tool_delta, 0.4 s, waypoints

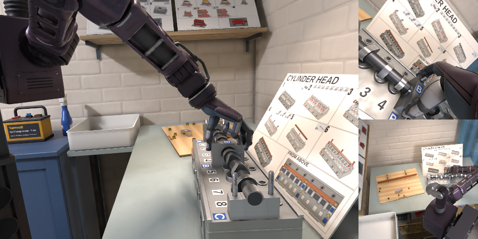R 101 176 516, 0 100 -3, 100 0 0, 70, tips 13 -2 105, 20 80 106, 5 80 105, -8 36 47, -18 35 42. Base. Camera 294, -1 21 98, 100 5 0

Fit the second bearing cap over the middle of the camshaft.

R500500500500500500511t500493499i500507499m500509500r500499501l500500500
